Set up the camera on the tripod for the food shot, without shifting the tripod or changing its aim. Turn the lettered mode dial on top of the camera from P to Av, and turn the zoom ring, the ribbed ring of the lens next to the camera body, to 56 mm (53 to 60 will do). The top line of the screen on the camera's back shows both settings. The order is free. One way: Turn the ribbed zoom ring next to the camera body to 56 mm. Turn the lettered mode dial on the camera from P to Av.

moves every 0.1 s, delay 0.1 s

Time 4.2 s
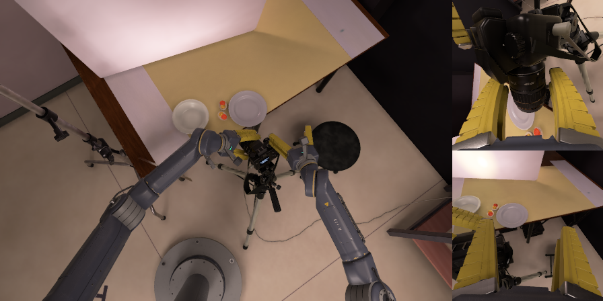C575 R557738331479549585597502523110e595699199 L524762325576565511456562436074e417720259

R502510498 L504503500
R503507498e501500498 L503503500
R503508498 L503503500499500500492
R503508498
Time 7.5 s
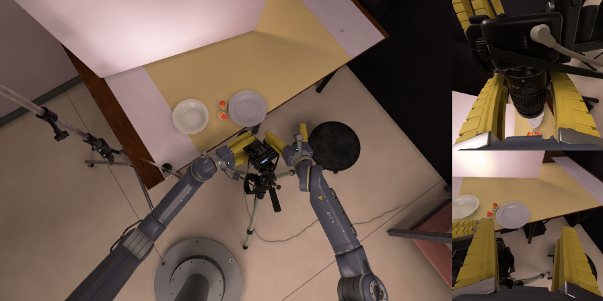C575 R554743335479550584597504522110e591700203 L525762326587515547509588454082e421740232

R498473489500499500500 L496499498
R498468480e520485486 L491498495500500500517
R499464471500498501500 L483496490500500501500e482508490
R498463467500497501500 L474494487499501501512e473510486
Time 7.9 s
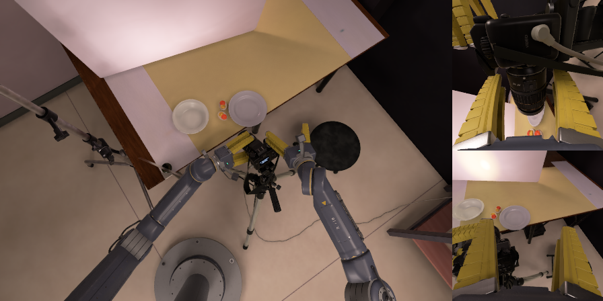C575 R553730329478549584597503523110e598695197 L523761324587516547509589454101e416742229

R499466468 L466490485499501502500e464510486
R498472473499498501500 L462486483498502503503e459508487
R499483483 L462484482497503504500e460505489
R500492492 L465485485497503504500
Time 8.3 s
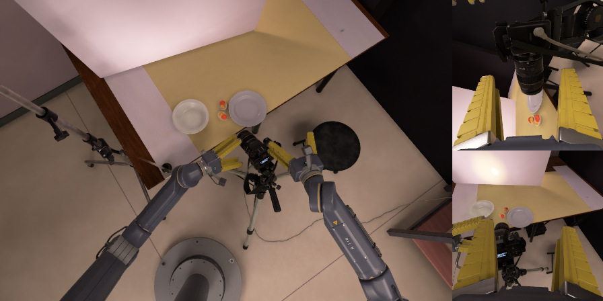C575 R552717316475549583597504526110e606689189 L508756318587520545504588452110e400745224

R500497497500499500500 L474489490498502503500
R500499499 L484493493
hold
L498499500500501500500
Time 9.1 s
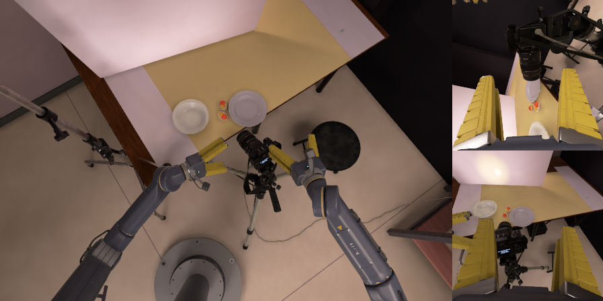C575 R552716315475549583596505527110e606689189 L498752314587525542499586450110e392745223

hold
hold
hold
hold
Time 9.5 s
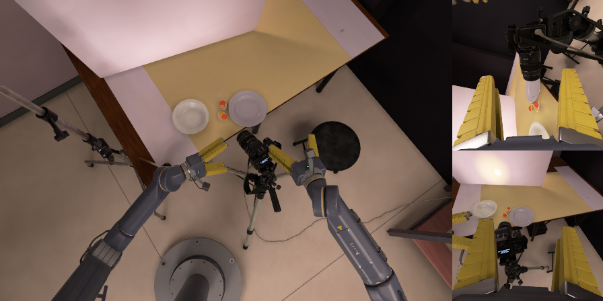C575 R552716315475549583596505527110e606689189 L498752314587525542499586450110e392745223

hold
hold
hold
hold
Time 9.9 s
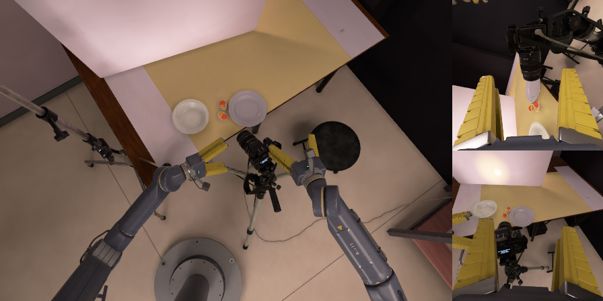C575 R552716315475549583596505527110e606689189 L498752314587525542499586450110e392745223

done
